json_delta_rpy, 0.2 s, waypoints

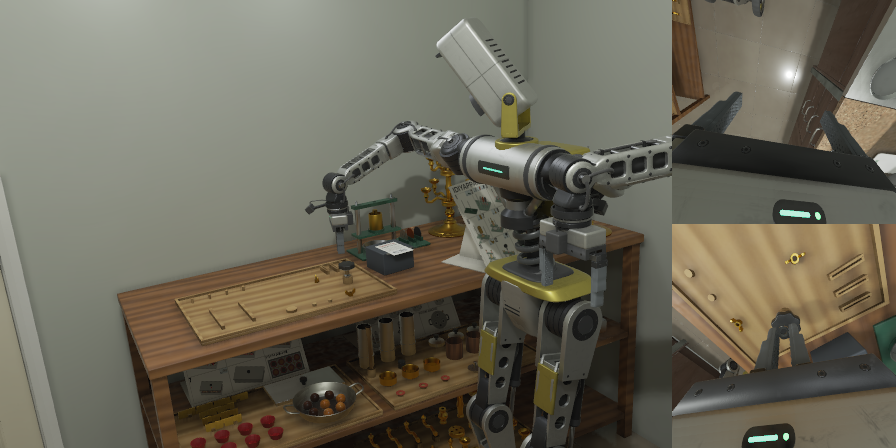R 308 -511 125, 0 0 -100, -32 -95 0, 15. L 286 443 299, 0 0 -100, 0 100 0, 110. Base. Camera 1091 1278 774, -38 -88 -28, -90 42 -9

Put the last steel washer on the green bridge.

{"right": {"position": {"x": -0.2, "y": 0.3, "z": 5.0}, "rotation": {"roll": 0.0, "pitch": 0.1, "yaw": 0.0}, "grip": 0.11}, "left": {"position": {"x": 0.1, "y": -0.2, "z": 0.1}}, "base": {"forward": 0.2, "left": 0.0, "turn_left": 0.0}}
